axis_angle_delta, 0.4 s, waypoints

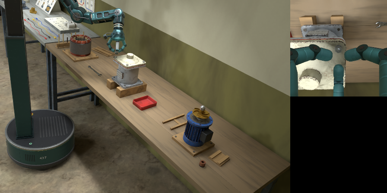R 489 -283 256, 0 0 -100, 22 98 0, 24, tips 0 -21 137, 17 10 136, -17 10 137. Base. Camera -3 -1971 986, 35 79 -51, 94 -33 13

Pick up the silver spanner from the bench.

position: 0.3 0.4 0.5; rotation: 0.21 -0.78 -0.59 1.9; gripper: 3.0; thumb: 0.0 -0.5 0.0; index: 0.5 0.3 0.0; middle: -0.5 0.3 0.0
base: 0.0 0.0 0.0
